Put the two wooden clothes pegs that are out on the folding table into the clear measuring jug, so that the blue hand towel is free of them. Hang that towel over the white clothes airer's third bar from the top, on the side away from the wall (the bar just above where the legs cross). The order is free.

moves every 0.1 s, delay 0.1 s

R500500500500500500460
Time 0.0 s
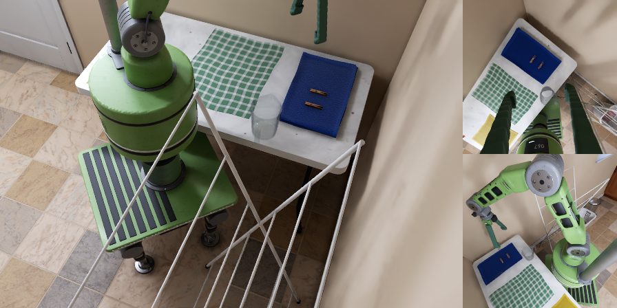C555 R565728542500600500540500408140e479607519

R503506501500502500460
R507515501500506500460
R512526502500511501500
R516536503500515501500
R518543503500517500460
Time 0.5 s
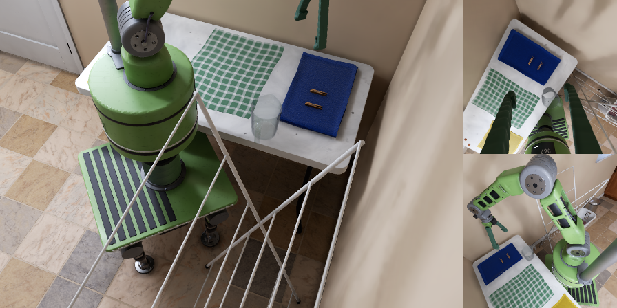C555 R569737543498600500528500404136e485610520

R518546503499517499460
R518546503500518499460
R517548504500518499460
R517549503500517498460
R516549503500516498460
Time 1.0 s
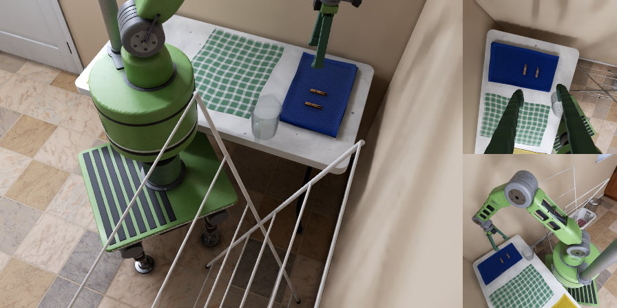C555 R578763545497600499495499400093e503623525

R515549502500516498460
R514550502500515498461
R512551502501512498500
R510551502501510498500
R508549501500508498500
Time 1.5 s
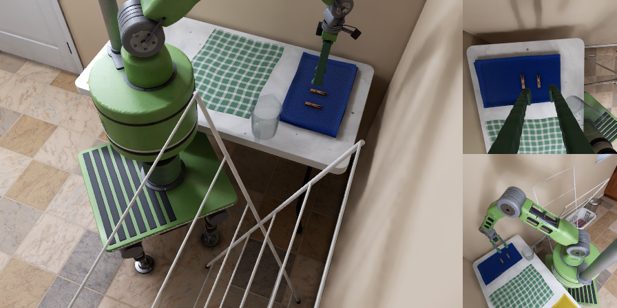C555 R586791546499600500468499405048e518641528

R504545501500504499500
R501537501
R500528500
R500516500
R500506500500501499500
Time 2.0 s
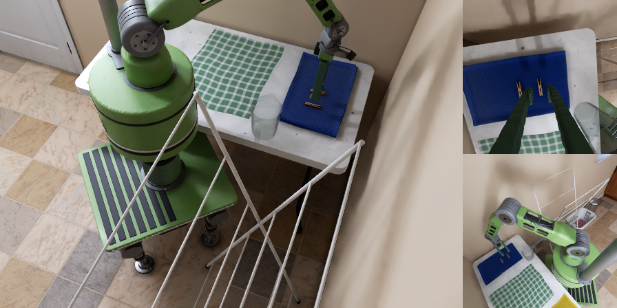C555 R588812546499600500463499407040e526656530

hold
hold
R500501500500499500496
R500510500
R500520500
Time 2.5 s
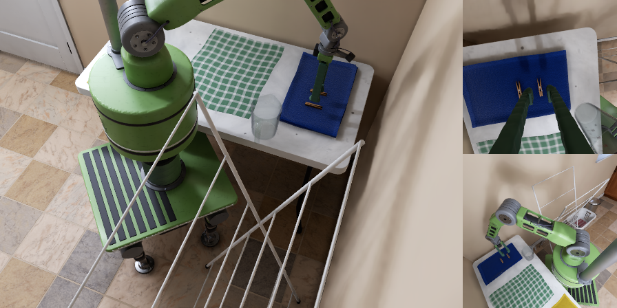C555 R588813546500600500462500407040e527657531

R499528500500499500500
R499531500501499499494
R499528500501499499500
R500522500
R500512500
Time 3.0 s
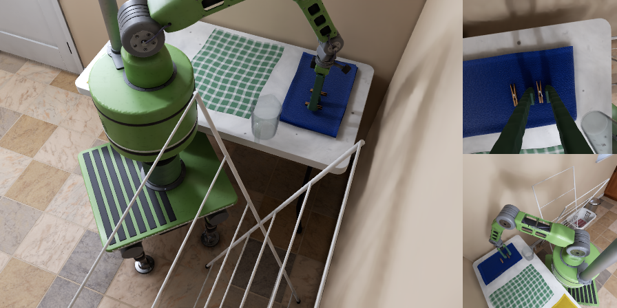C555 R587828546500600500464500407030e531667531

hold
hold
R500500500500500500490
R500500500500500500490
R500500500500500500490
hold
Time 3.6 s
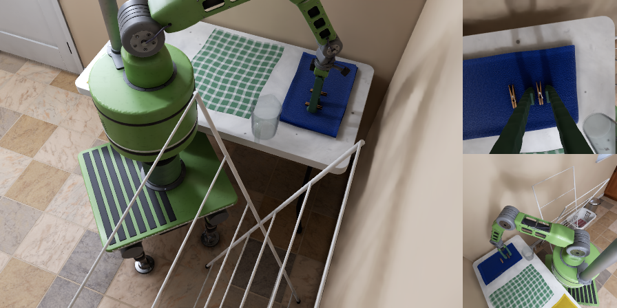C555 R587830546500600500464500407030e532669531

hold
R500500500500500500490
R500500500500500500490
R500500500500500500491
R500500500500500500493
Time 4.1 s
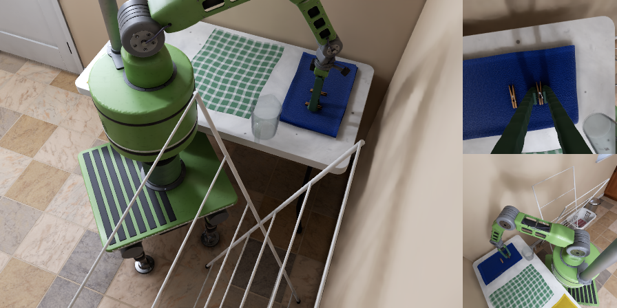C555 R587830546500600500464500407012e532669531

R500500500500500500494
R500500500500500500494
R500501500500500500495
hold
R500500500
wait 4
R499490499
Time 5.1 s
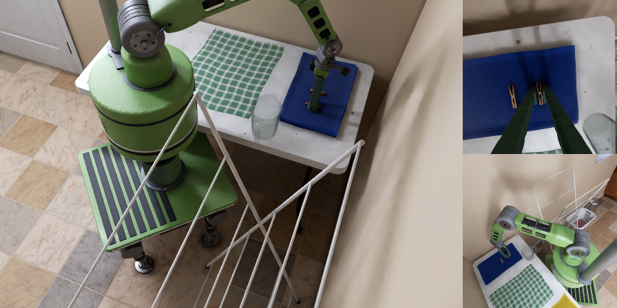C555 R587830546500600500464500407011e532669531

R496477498
R491464495
R486457492
R479456489
R472459485
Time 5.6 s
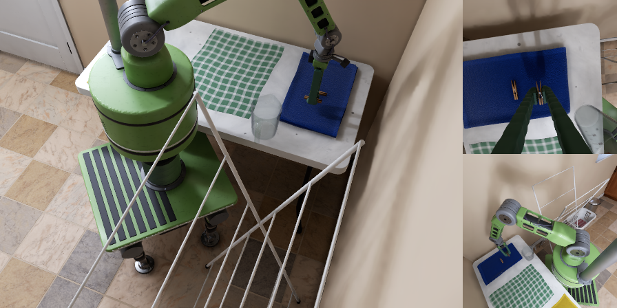C555 R584815544501600501464501407011e526655529

R468462482
R466464481
R462468480
R459473479
R457480476
